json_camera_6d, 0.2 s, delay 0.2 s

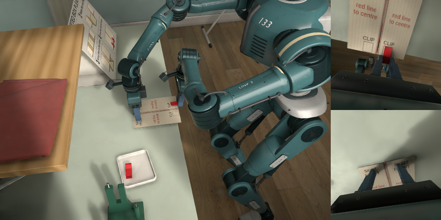R -108 6 1235, 9 72 69, -11 -68 72, 60. L 57 -36 1262, -11 73 68, -12 -69 72, 19. Base. Camera 869, -4 -72 -69
{"right": {"position": [-0.108, 0.006, 1.235], "rotation": [-0.990, 0.140, -0.021, -0.112, -0.684, 0.721], "gripper": 0.060}, "left": {"position": [0.057, -0.036, 1.262], "rotation": [-0.987, 0.000, -0.162, -0.117, -0.689, 0.716], "gripper": 0.019}, "base": [0.000, 0.000, 0.000]}

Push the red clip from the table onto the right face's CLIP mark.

{"right": {"position": [-0.106, 0.009, 1.239], "rotation": [-0.989, 0.147, -0.015, -0.113, -0.686, 0.719], "gripper": 0.060}, "left": {"position": [0.056, -0.035, 1.262], "rotation": [-0.987, 0.000, -0.162, -0.117, -0.689, 0.716], "gripper": 0.030}, "base": [0.000, 0.000, 0.000]}
